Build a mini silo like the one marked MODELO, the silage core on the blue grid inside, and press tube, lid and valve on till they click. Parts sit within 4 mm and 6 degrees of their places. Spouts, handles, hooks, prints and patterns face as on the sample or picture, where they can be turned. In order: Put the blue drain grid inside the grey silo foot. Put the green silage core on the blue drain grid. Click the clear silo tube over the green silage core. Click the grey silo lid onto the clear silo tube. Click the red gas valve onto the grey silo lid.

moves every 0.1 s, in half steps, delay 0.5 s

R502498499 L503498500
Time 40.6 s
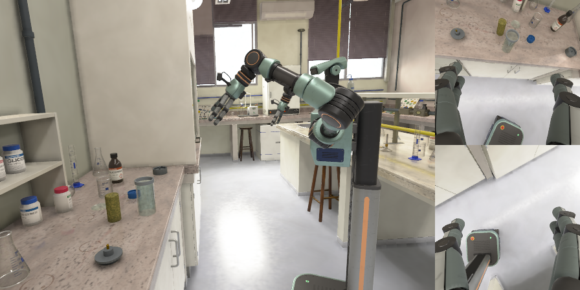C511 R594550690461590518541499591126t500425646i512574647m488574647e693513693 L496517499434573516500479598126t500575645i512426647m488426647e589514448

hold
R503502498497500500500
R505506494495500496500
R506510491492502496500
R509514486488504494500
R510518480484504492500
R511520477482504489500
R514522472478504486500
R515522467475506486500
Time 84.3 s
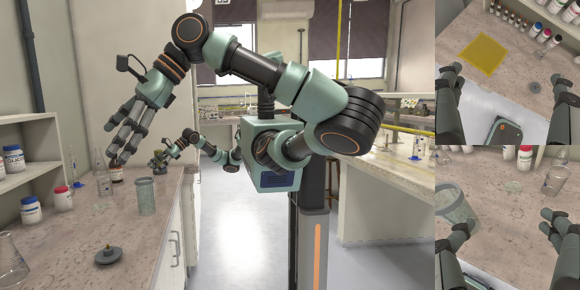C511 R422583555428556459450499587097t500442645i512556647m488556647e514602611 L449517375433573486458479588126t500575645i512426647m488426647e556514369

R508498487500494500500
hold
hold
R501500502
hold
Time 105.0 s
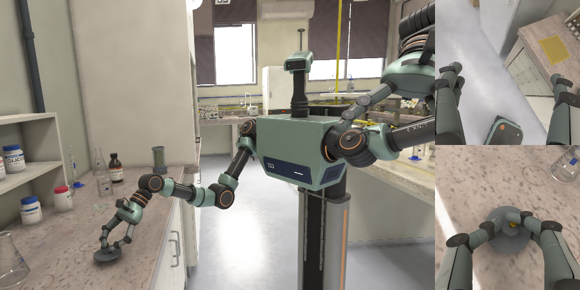C511 R410607441453564439414481546012t500485643i512505642m488524646e497604517 L561517345451573453418479553126t500575645i512426647m488426647e655514396

R508414551507502500500t500528484i500489495m500463483
R508414551507502500500
R507420547506502498500i500491496
R506432543506502498500
R505450531
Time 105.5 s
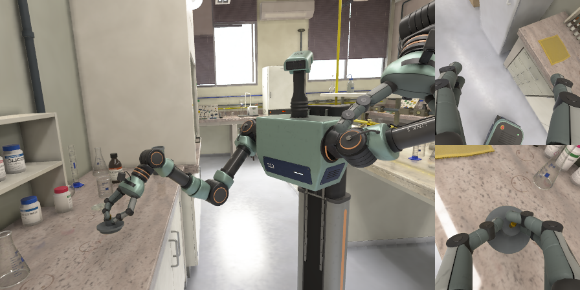C511 R411588451452567443415479548012t500486643i512505642m488524646e489599518 L561517345450573453418479553126t500575645i512426647m488426647e655514396

R502468520502502499500t500527485i500492496
R501484509
R501494504
hold
Rt500527486i500493497
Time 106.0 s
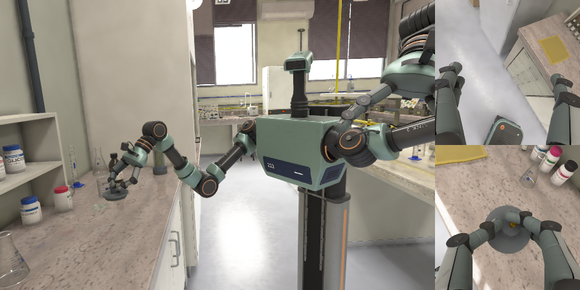C511 R413568463452570448415477548011t500486643i512505642m488524646e480590520 L561517345450573453418479553126t500575645i512426647m488426647e655514396

B500499499
B497495493
B493486480
Rt500525487i500494497m500464484 B487476465
Rt500524488m500465484 B482467453
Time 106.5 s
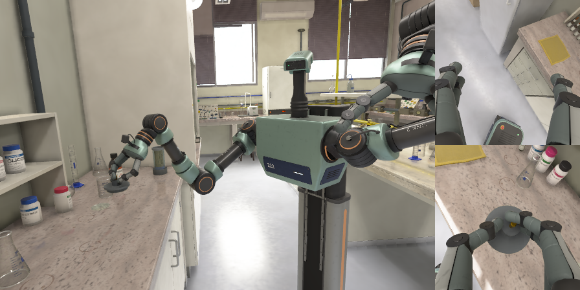C511 R413565464452571449415478549011t500486643i512505642m488524646e479588520 L561517345450573453418479553126t500575645i512426647m488426647e655514396

Ri500495498 B478460442
Rt500523488m500466484 B475454434
B473452429
B471450426
B471451426
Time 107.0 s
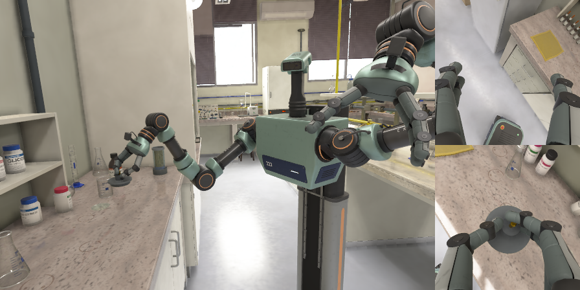C511 R408565491447571454421477556012t500486643i512505642m488524647e479588541 L545517358446573458424478561126t500575645i512426647m488426647e643513401

B473453430
Rt500522489i500496498m500466485 B477459439
B480464447
B485473459
B490481472
